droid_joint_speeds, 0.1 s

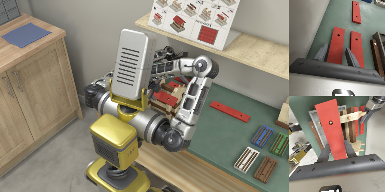R joints 138 2 -95 122 -77 77 27, 287 47 167, 50 0 -87, 87 1 50, 45. L joints 80 14 -84 30 -45 74 -85, 620 53 26, 0 -80 -60, -100 0 0, 57. Torso joints 330. Base. Camera -650 -665 1198, 57 48 -66, 62 -79 -4

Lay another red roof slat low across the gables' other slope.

[-0.04, -0.02, -0.06, -0.01, -0.07, -0.03, 0.00, 0.68, -0.04, -0.04, 0.01, -0.09, 0.00, 0.01, -0.06, 0.48, 0.000, 0.000, 0.000, 0.00]
